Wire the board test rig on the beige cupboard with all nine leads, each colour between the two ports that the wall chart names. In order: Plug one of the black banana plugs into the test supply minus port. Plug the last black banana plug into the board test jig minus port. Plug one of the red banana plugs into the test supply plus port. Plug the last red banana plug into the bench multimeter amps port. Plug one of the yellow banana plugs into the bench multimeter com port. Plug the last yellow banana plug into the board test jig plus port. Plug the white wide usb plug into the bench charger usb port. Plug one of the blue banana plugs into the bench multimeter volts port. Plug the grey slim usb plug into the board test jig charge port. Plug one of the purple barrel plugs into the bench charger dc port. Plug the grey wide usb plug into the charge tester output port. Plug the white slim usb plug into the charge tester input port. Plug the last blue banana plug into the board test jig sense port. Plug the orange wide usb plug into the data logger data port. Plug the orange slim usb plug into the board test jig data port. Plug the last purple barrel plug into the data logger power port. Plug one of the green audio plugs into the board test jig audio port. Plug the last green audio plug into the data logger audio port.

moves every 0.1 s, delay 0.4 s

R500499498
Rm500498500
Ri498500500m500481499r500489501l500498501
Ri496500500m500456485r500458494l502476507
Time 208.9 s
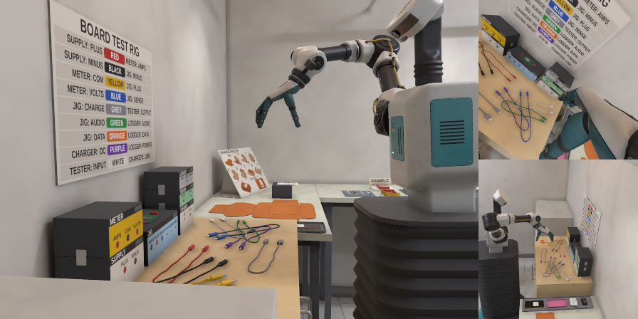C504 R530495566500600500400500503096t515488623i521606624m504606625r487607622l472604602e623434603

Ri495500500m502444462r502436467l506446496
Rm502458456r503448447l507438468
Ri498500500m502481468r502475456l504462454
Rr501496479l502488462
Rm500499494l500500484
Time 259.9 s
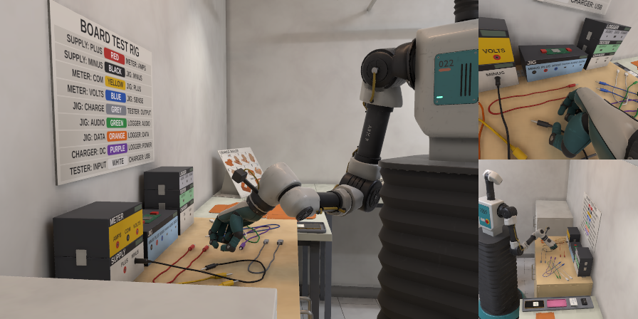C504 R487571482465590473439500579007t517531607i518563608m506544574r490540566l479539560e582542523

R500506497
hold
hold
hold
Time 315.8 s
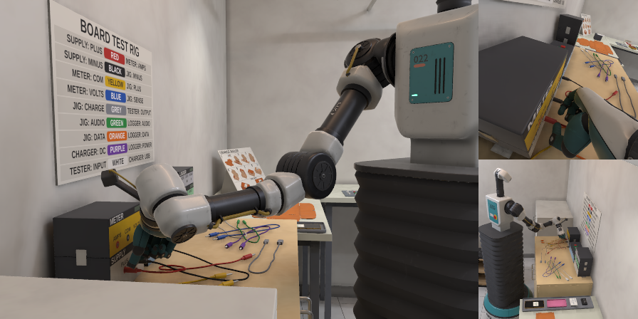C504 R448566448460591506515500599007t517531606i518563608m506544573r490540565l478539557e535522455

R512496498500470502500
R512495498500469501500
R512495498500469501500
R511495498500469501500
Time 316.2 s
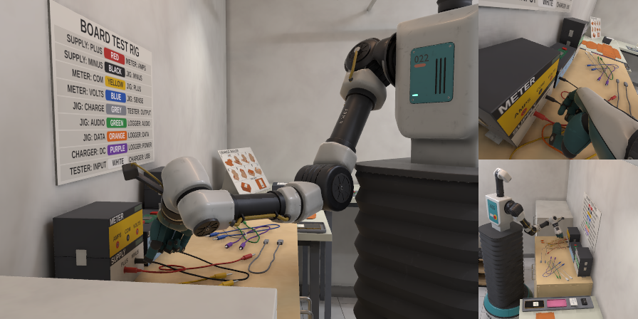C504 R455564447459591499500501600007t517531606i518563608m506543574r490540566l479539559e545530458

R511495498500469502500
R511495498500469502500
R511495498500469501500
R511496498500470500500
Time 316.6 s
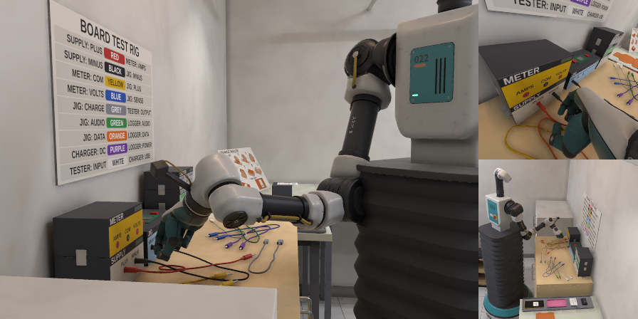C504 R459563446461591483461501592007t517531606i518563608m506543574r490540566l479539559e558537465

R511496497500469500500
R511496497500469500500
R511495497500469500500
R512495497500469500500
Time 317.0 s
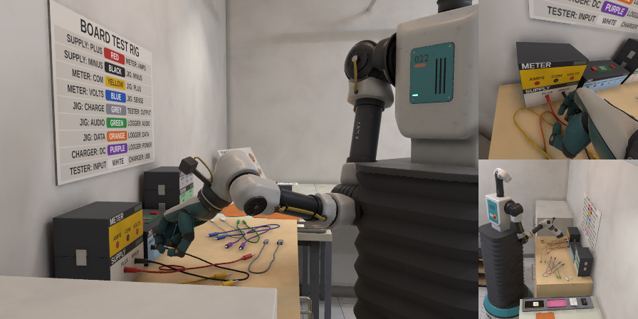C504 R463561445470590469428500569007t517531606i518563608m506543574r490540566l479539559e566542474

R513495496500469500500
R514494496499469500500
R515494496499469500500
R516494496500469500500
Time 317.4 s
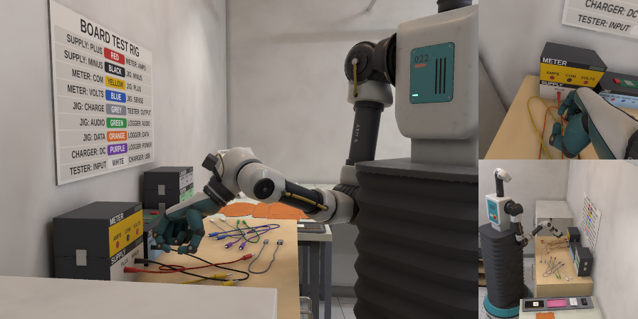C504 R467560444484590459407500536007t517531606i518563608m506543574r490540566l479539559e567544486

R518494495500469500500
R519494496500469499500
R521494498500469499500
R521494501500469499500
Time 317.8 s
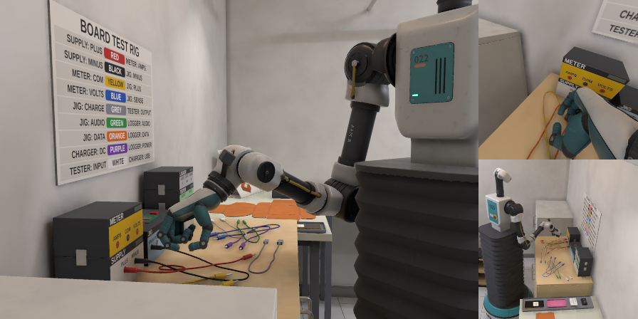C504 R473559442501590456400500496007t517531606i518563608m506543574r490540566l479539559e564543500

R521495505500469500500
R520496508500469500500
R518497511500469499500
R516498514500469499500
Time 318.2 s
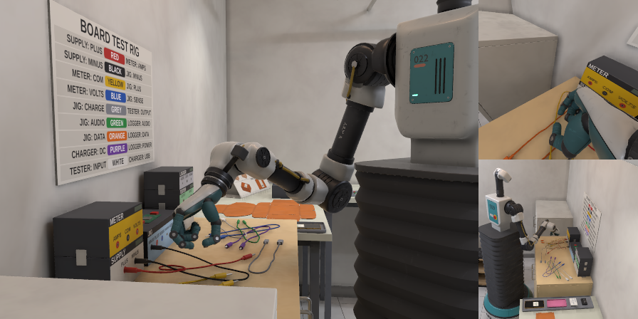C504 R481557441518590461410500457007t517531606i518563608m506543574r490540566l479539559e557538514

R513499517500469499500
R512500519500469500500
R510501520500469499500
R510501521500469499500
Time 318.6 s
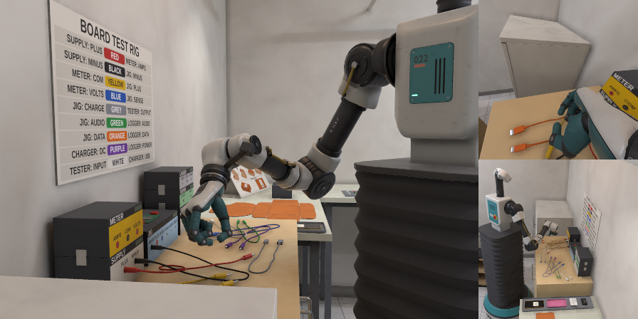C504 R489556444532590471434499425007t517531606i518563608m506543574r490540566l479539559e549531526

R509502522500469499500
R509503524501469500500
R509507531501470500500
R510511539501470500500
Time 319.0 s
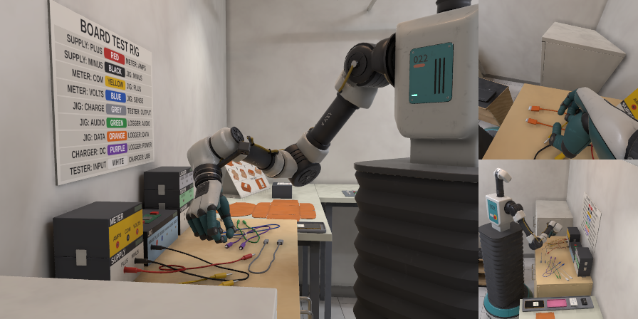C504 R494556452541590486469500405007t517531606i518563608m506543574r490540566l479539559e541523532

R508517548500473500500
R506521551500478500500
R503523550501484500500
R501521544501489500500
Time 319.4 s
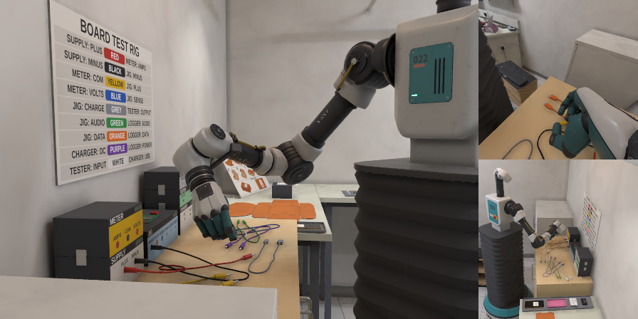C504 R497558462543590503508500400007t517531606i518563608m506543574r490540566l479539559e536522529

R501516532501492500500
R501511522500494500500
R501505511500496500500
hold
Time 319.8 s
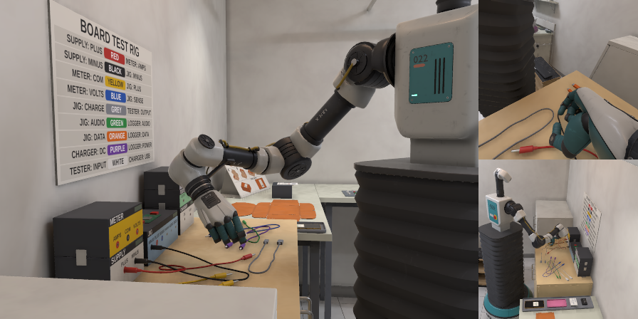C504 R499566481540590516538499407007t517531606i518563608m506543574r490540566l479539559e536519534

hold
hold
hold
hold
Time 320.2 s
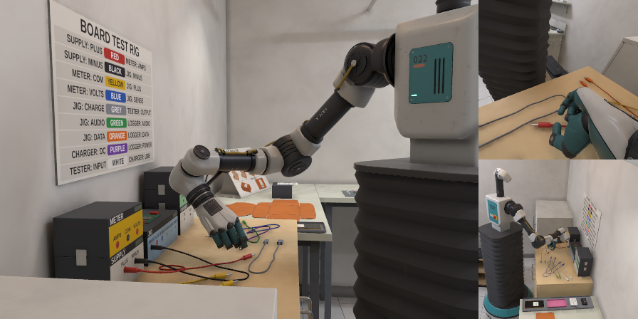C504 R499571491539590519545499411007t517531606i518563608m506543574r490540566l479539559e537517536

R500499498
hold
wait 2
R507507502500495500500t501497500i500502500
R513516505500491500500
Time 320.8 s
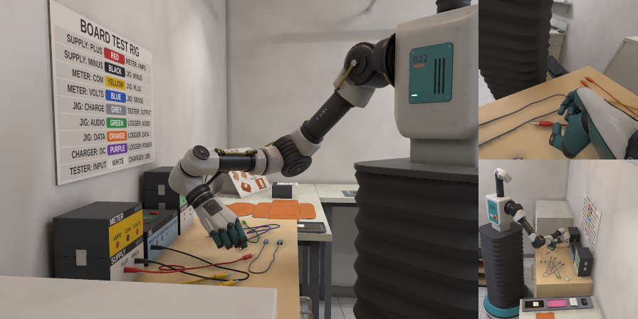C504 R499571491539590520546500411007t517531606i518563608m506543574r490540566l479539559e537518536

R516522506501489500500
R512520505501491500500t500499500
R506516504500493500500
R499511504500495501500
R494505506500495501500
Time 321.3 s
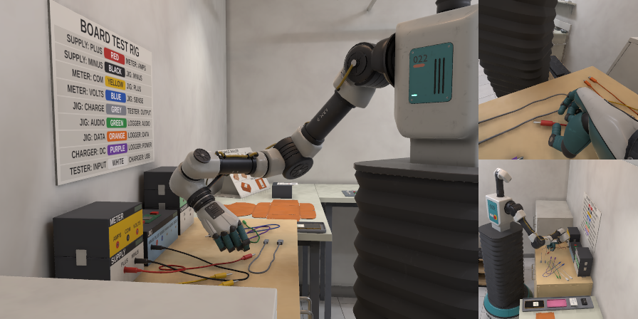C504 R501574492538590521550499414009t518529606i518564608m506543574r490540566l479539559e538520534

R491502507501495501500
R492502508501496500500t499500501
R495502506500497501500t499501500m500500499
R498502504t500504499i500495498m500500497r500501498l500501498
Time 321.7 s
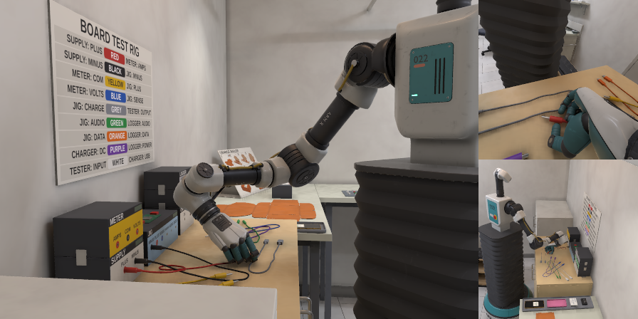C504 R504580494536590525559499419011t518529606i518565607m506543574r490540566l479539559e541524530

Rt500506498i501492497r500500497l501500497
Rt500506498m500500497l501501497
Rt499496502i499501502m500500502r500500502l500500502
Rt499493503i499504503r500500502l500500502
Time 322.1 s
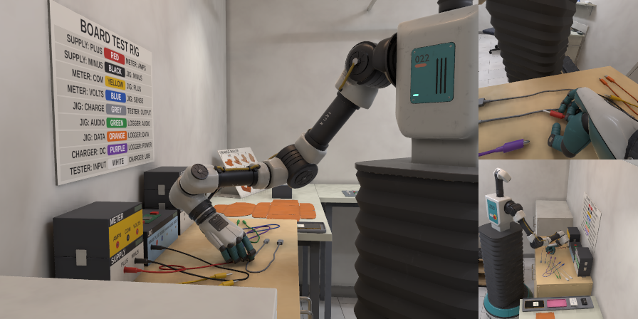C504 R501580496534590527563499422010t518530606i518567607m506543574r490540566l479539559e539524528

R501500500501500500500t498491504i498505504r500500502
R501501499t498492503i498506504l500500501
Rt498493503i498506504
Rt499501501i500497502
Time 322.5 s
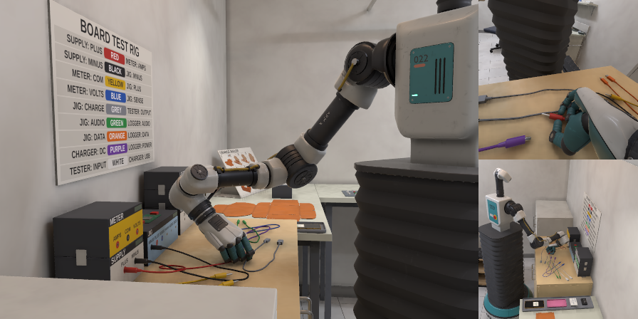C504 R501581496533591527564500423002t518535604i519561605m506543571r490540564l479539557e539524528

hold
Rt499503500i500496500
Rt500504500i500501500
Rt500504500i500501500
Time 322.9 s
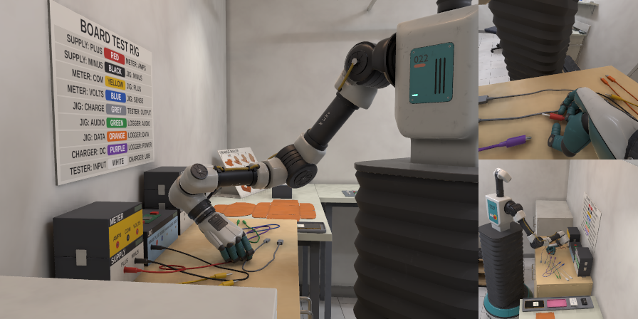C504 R501580497533590528564500423009t518529606i518563607m506543574r490540566l478539559e539524528

Rt500504500
hold
Rt499503501i499501501
hold
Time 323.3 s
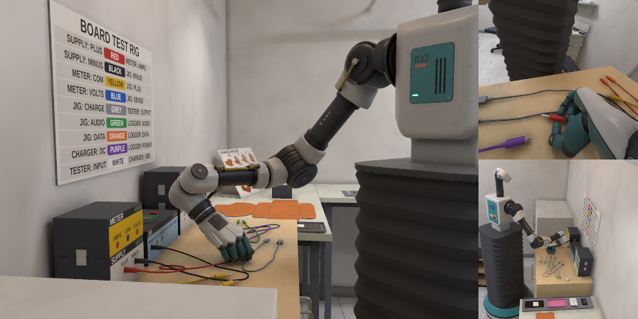C504 R501580496533590527564500423006t518531606i518561607m506543574r490540566l478539560e539524528

Rt499498500
Rt499501498i500497499m500500499r500500499l501500499
Rt500504497i501493498m500500497r500500497l501500497
Rt500507496i501492497
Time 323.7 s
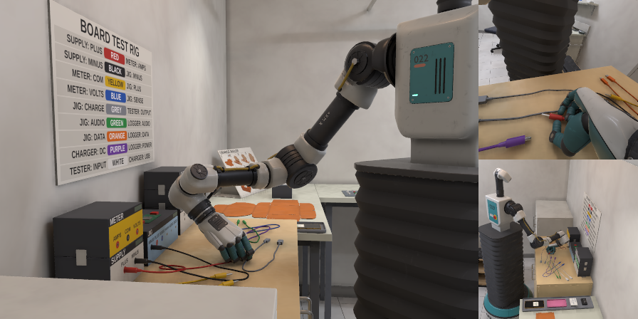C504 R501580496533590527564500423003t518535606i518562607m506543574r490540566l478539560e539524528

Rm500500497r500500497
Rt500506498i501494498m500500497r500500497l501500498
Rm500500497l501501498
Ri501494498m500500497r500500497l500501498
